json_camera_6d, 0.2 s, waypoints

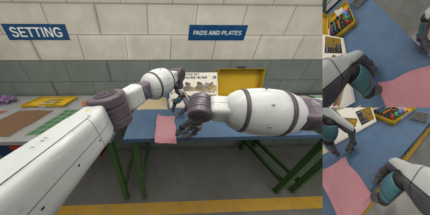R 112 141 590, -51 64 58, 81 13 57, 31, tips 22 32 153, 30 83 154, 6 83 155. L 113 26 771, -40 80 45, -91 -30 -27, 33, tips 22 -31 153, 30 -84 155, 6 -85 154. Base. Camera 1301, 0 -88 -48
{"right": {"position": [0.112, 0.141, 0.590], "rotation": [-0.286, -0.760, 0.584, 0.811, 0.132, 0.569], "gripper": 0.031, "thumb": [0.022, 0.032, 0.153], "index": [0.030, 0.083, 0.154], "middle": [0.006, 0.083, 0.155]}, "left": {"position": [0.113, 0.026, 0.771], "rotation": [0.087, 0.518, -0.851, -0.914, -0.297, -0.275], "gripper": 0.033, "thumb": [0.022, -0.031, 0.153], "index": [0.030, -0.084, 0.155], "middle": [0.006, -0.085, 0.154]}, "base": [0.000, 0.000, 0.000]}

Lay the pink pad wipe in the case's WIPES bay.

{"right": {"position": [0.116, 0.134, 0.584], "rotation": [-0.397, -0.740, 0.543, 0.791, 0.024, 0.611], "gripper": 0.031, "thumb": [0.022, 0.032, 0.153], "index": [0.030, 0.084, 0.154], "middle": [0.006, 0.084, 0.154]}, "left": {"position": [0.107, 0.018, 0.761], "rotation": [0.138, 0.517, -0.845, -0.932, -0.220, -0.287], "gripper": 0.033, "thumb": [0.022, -0.031, 0.153], "index": [0.030, -0.084, 0.154], "middle": [0.006, -0.085, 0.154]}, "base": [0.000, 0.000, 0.000]}
